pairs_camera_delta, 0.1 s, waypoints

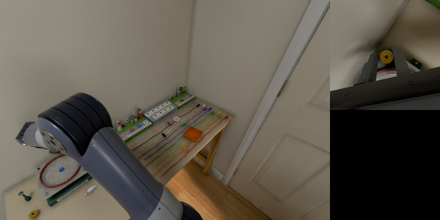R -438 169 685, -4 41 91, 100 -4 6, 31. Base. Camera 1428, 0 -79 -62

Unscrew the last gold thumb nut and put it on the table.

position x=+0 y=+3 z=+1 rotation rx=+0.0 ry=+16.2 rz=+12.6 grip=-18 | base forward=+0 left=+0 turn_left=+0.0
